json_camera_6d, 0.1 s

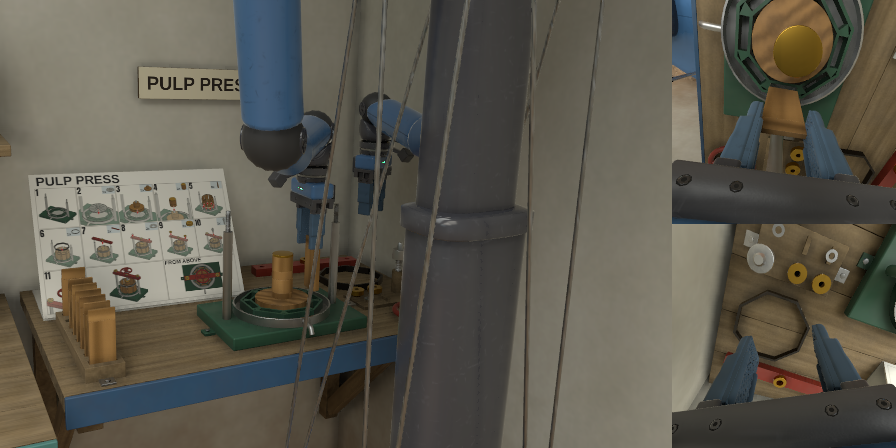R 80 -38 1617, -5 97 23, -50 17 -85, 54. L -53 33 1428, -5 97 23, -50 -22 84, 41. Base. Camera 1270, 5 -97 -23
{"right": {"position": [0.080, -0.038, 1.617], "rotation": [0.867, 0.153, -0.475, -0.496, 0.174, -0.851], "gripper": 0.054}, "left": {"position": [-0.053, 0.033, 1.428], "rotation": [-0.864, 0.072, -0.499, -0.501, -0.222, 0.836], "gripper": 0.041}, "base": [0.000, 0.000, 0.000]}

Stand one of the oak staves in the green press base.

{"right": {"position": [0.080, -0.038, 1.617], "rotation": [0.867, 0.153, -0.475, -0.496, 0.173, -0.851], "gripper": 0.054}, "left": {"position": [-0.053, 0.035, 1.429], "rotation": [-0.863, 0.073, -0.500, -0.503, -0.223, 0.835], "gripper": 0.031}, "base": [0.000, 0.000, 0.000]}
